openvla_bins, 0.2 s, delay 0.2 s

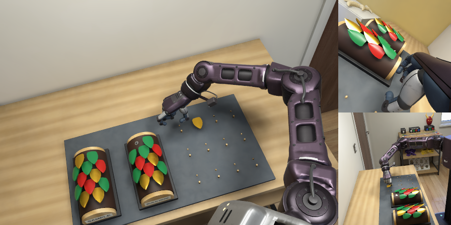R 12 36 1023, -5 72 69, -96 16 -23, 27, tips 13 12 91, 13 66 92, 5 37 62, -9 34 54, -19 33 48. Base. Camera 961, -8 -55 -83

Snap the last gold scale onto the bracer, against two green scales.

150 123 148 132 133 125 82 128 128 128 128 128 128 128 128 128 128 128 128 129 128 129 128 128 128
